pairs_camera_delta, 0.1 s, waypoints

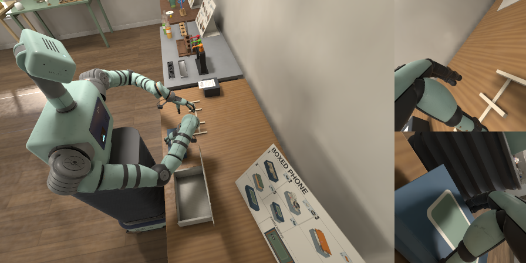R -120 55 1039, 2 39 92, -98 18 -5, 81, tips 13 -15 100, 17 91 102, 4 89 106. L -64 -118 1086, 30 59 75, -95 10 29, 78, tips 12 6 105, 18 -84 106, 4 -85 105. Base. Camera 1692, -9 -60 -79

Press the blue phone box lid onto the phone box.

R: position x=+0 y=+4 z=+4 rotation rx=+0.0 ry=+0.1 rz=+0.0 grip=-3 thumb thumb_x=-1 thumb_y=+4 thumb_z=+1 index index_x=+0 index_y=-5 index_z=+2 middle middle_x=+0 middle_y=-5 middle_z=+1 | L: position x=+0 y=+0 z=+0 rotation rx=-0.2 ry=-0.1 rz=+0.0 grip=-1 thumb thumb_x=+0 thumb_y=+0 thumb_z=+1 middle middle_x=+0 middle_y=-1 middle_z=+0 | base forward=+0 left=+0 turn_left=+0.0
